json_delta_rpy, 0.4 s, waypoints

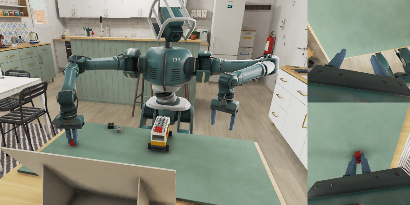R 532 -353 35, 0 -1 -100, 21 -98 0, 14. L 359 310 108, -1 1 -100, -44 -90 0, 75. Base. Camera 1256 174 546, -91 -19 -36, -21 98 1

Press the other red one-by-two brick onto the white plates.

{"right": {"position": {"x": -16.4, "y": 34.1, "z": 36.5}, "rotation": {"roll": 0.0, "pitch": -0.1, "yaw": 3.8}, "grip": 0.00}, "left": {"position": {"x": -0.1, "y": 0.0, "z": 0.0}}}
